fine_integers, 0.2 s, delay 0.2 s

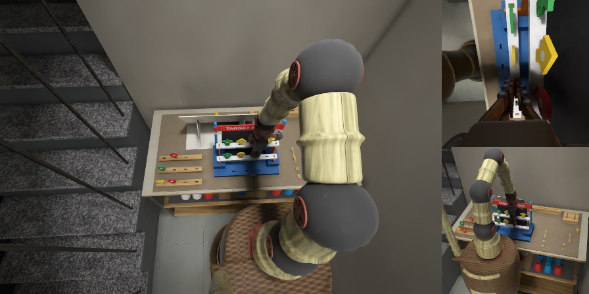R 463 -52 151, 0 0 -100, 100 -10 0, 5. Base. Camera 42 182 1036, 48 -7 -88, -14 -99 0
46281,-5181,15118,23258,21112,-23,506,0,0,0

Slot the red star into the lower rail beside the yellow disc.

46278,-5158,14700,23246,21100,-9,0,-2,9,0
